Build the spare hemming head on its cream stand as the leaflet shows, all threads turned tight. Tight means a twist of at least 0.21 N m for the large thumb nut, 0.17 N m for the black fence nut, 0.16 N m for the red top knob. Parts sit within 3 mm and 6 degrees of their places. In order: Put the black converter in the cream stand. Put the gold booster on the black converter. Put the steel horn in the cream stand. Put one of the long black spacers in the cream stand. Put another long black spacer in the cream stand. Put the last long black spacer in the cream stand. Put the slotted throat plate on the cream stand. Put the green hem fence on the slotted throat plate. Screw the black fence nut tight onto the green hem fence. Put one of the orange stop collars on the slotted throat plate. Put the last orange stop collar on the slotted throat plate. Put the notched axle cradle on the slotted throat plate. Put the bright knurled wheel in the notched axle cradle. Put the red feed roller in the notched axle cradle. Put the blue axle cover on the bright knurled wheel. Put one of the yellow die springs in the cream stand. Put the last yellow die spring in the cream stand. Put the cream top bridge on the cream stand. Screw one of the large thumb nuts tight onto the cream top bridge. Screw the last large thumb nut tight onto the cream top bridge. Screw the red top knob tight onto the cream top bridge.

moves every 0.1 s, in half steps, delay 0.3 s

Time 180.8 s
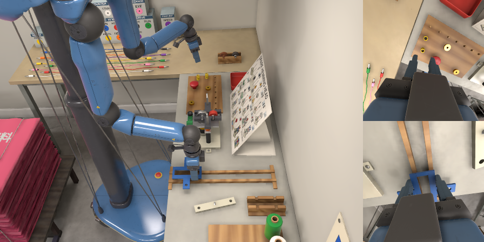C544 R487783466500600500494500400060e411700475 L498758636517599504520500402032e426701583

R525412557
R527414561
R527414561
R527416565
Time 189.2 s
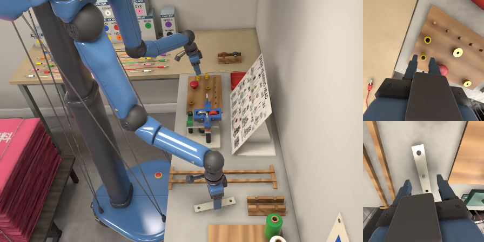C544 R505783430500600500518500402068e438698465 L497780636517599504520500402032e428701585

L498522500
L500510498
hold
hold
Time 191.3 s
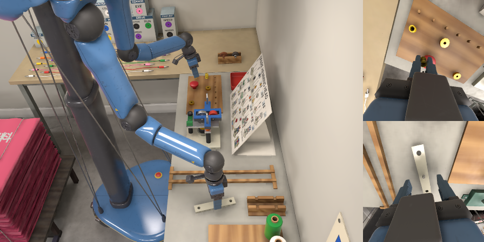C544 R505783430500600500518500402068e438698465 L494774622517599504520501402017e420701579

L480450411
L480450411
L484452409
L488454406
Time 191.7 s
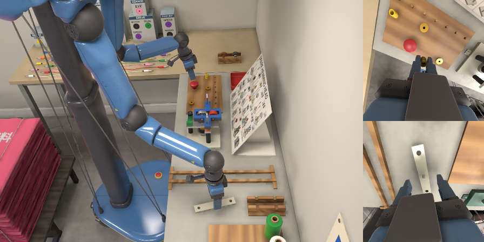C544 R505783430500600500518500402068e438698465 L490763602517598504520501402017e405698575

L496460404
L504464402
L512468399
L518472399
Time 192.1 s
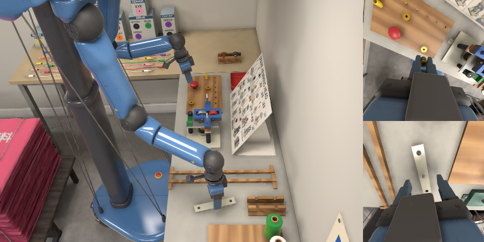C544 R505783430500600500518500402068e438698465 L486752582517598505520501402017e397696582

L524476399
L530482399
L534484396
L534484398
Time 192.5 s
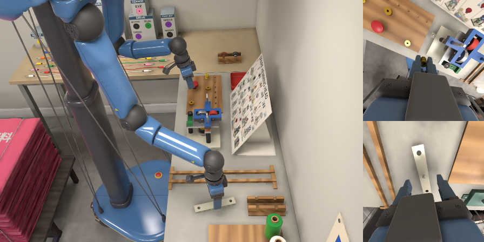C544 R505783430500600500518500402068e438698465 L489745561517598504520501402017e404698590

L534484400
L534484400
L534484400
L530484407
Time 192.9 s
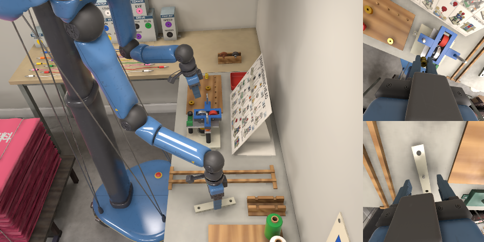C544 R505783430500600500518500402068e438698465 L496742539517598504520501402017e421701585

L525488425
L516496449
L507502474
hold
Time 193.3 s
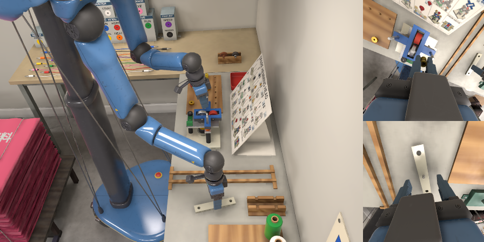C544 R505783430500600500518500402068e438698465 L503739518517599504520501402017e436699572

L500498502
L500498502
hold
L500506500
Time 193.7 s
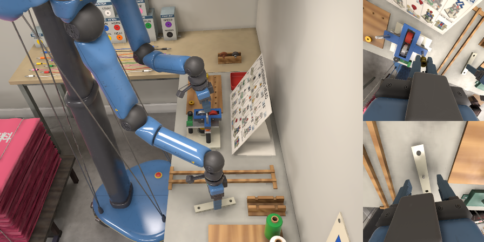C544 R505783430500600500518500402068e438698465 L504739513517599504520500402017e440698567

L500512500
L500518500
L500522502
L500522502
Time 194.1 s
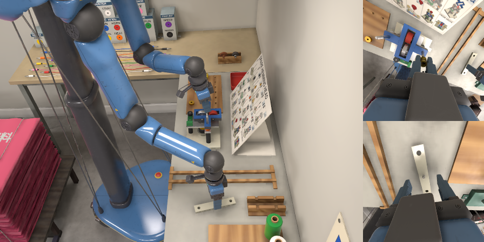C544 R505783430500600500518500402068e438698465 L504740513517599504520500402017e440698567

L500522500
L498524500
L498524500
L500532500
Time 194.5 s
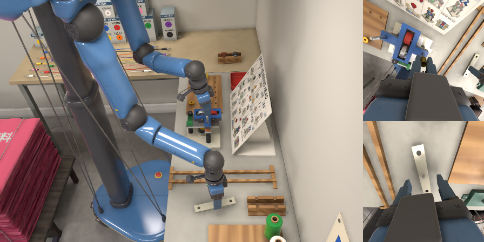C544 R505783430500600500518500402068e438698465 L505744513517599504520500402017e439698567

L500542500
L500540500
L500528500
L500514500
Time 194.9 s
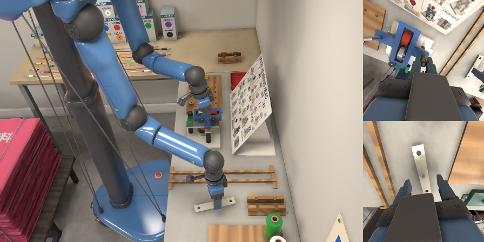C544 R505783430500600500518500402068e438698465 L504751513517599504520500402017e439699568

hold
hold
L500502500500500500515
hold
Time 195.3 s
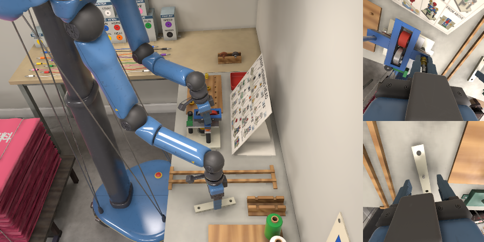C544 R505783430500600500518500402068e438698465 L504756513517599503520500402017e438699568

hold
hold
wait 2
L498490500
L494470500
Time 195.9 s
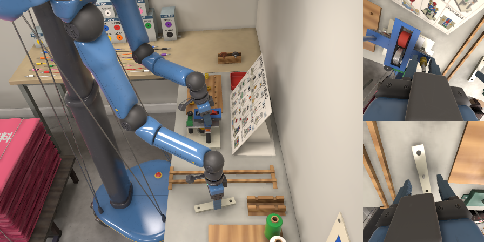C544 R505783430500600500518500402068e438698465 L504757513517599503520500402032e438699568

L494448500
L496430502
L499420512
L502422538
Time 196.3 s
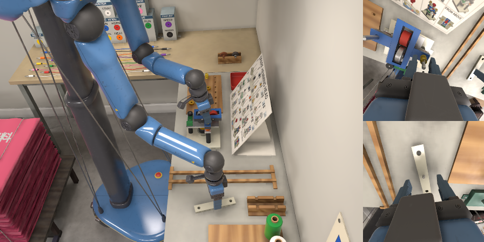C544 R505783430500600500518500402068e438698465 L504752513517599503520500402032e438699568

L503434566
L504464590
L505494606
L505514612
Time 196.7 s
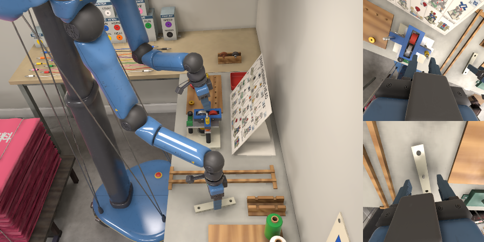C544 R505783430500600500518500402068e438698465 L504736519517598503520500402032e438699569

L505524610
L505528608
L507528608
L507530606
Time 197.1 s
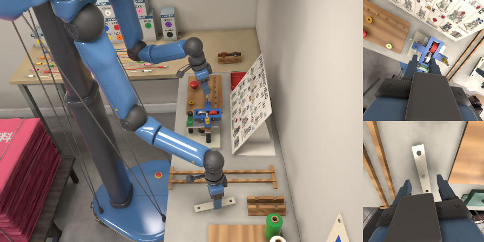C544 R505783430500600500518500402068e438698465 L505735541517599503520499402032e431700578

L505532606
L505536608
L505540606
L504546602
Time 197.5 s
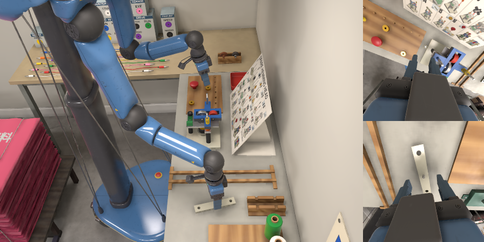C544 R505783430500600500518500402068e438698465 L506741564517599503520499402032e422701583

L506550600
L504552600
L504554600
L506554598
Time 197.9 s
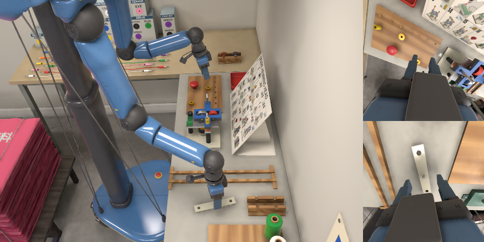C544 R505783430500600500518500402068e438698465 L507750587517599503520499402032e418700582

L506554598
L504556600
L504556598
L504554596
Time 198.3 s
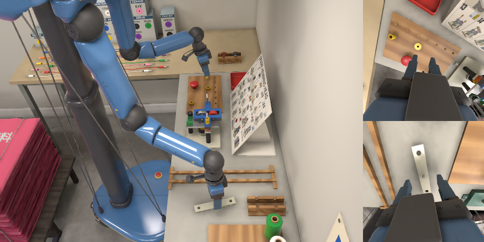C544 R505783430500600500518500402068e438698465 L508761608517599503520499402032e422701581

L504550590
L503540572
L502528550
L501514524
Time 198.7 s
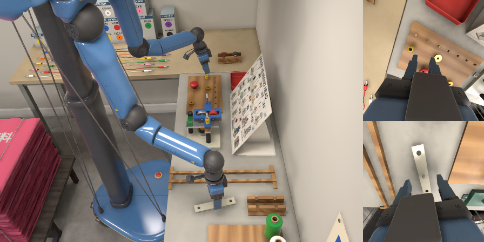C544 R505783430500600500518500402068e438698465 L509773629517599503520500402032e431700586

hold
L498498500
hold
L500504500
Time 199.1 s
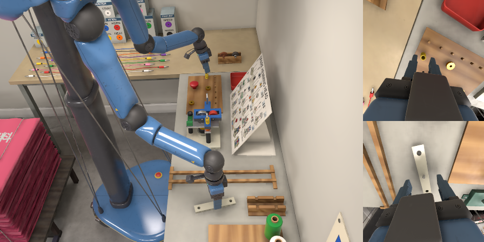C544 R505783430500600500518500402068e438698465 L510778638517599503520500402032e437699591

L502518500
L502532500
L500538500
L500536500
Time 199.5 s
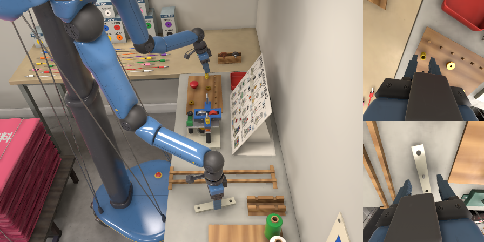C544 R505783430500600500518500402068e438698465 L510779638517598504520500402032e437699591

L500530500
L498522500
hold
hold
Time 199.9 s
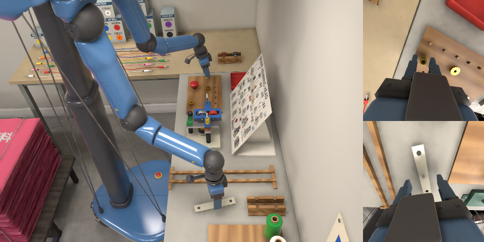C544 R505783430500600500518500402068e438698465 L510787638517599504520500402032e440699593

L500500500500500500476
hold
hold
L500498500
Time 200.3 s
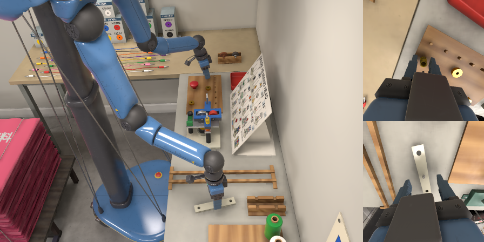C544 R505783430500600500518500402068e438698465 L510789638517598504520500402032e441699593

hold
L500488494
L499474486
L499464472
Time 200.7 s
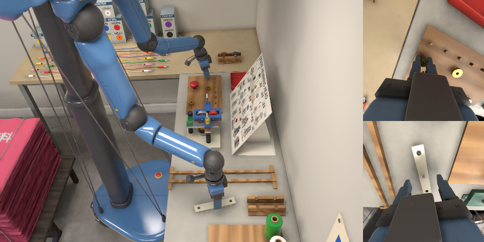C544 R505783430500600500518500402068e438698465 L510789638517598504520500402017e441699593

L498460454
L497452436
L497442422
L496438416
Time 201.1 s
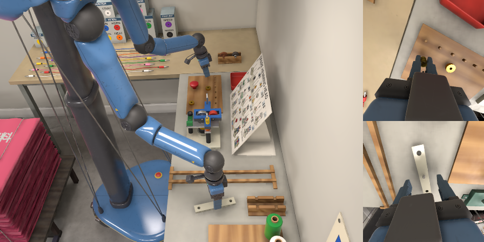C544 R505783430500600500518500402068e438698465 L510783634517598504520500402017e438699591

L496438416
L496440416
L496440414
L496442412
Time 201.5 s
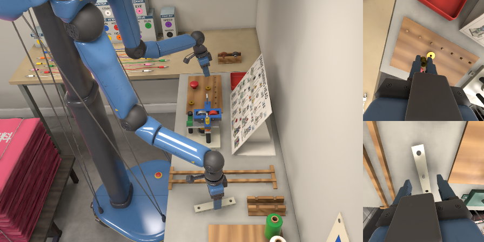C544 R505783430500600500518500402068e438698465 L509770617517598504520501402017e428701583

L496446410
L498452408
L498456406
L498458402
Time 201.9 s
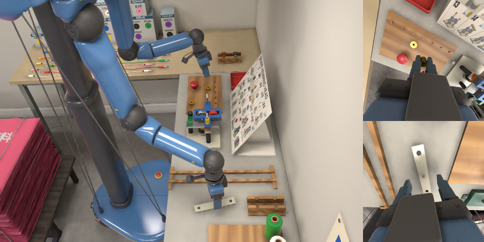C544 R505783430500600500518500402068e438698465 L508757598517598504520501402017e420701581

L498462402
L498466400
L498468398
L498470400
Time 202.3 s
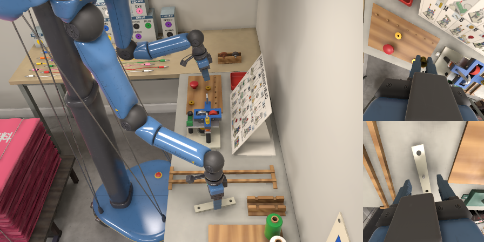C544 R505783430500600500518500402068e438698465 L507748577517598504520501402017e418701582

L498470402
L497478422
L498490448
L501498472
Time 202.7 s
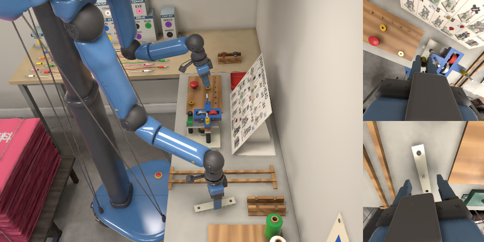C544 R505783430500600500518500402068e438698465 L506741556517598504520501402017e423701583

L502500490
hold
hold
L500506500
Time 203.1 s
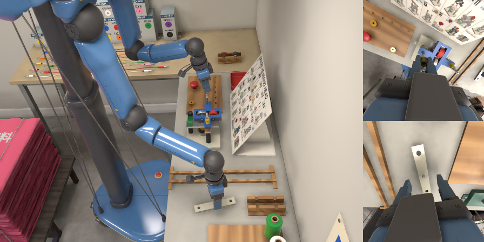C544 R505783430500600500518500402068e438698465 L506738546517598504520500402017e428701580

L500514500
L498520500
L500522500
L500524500
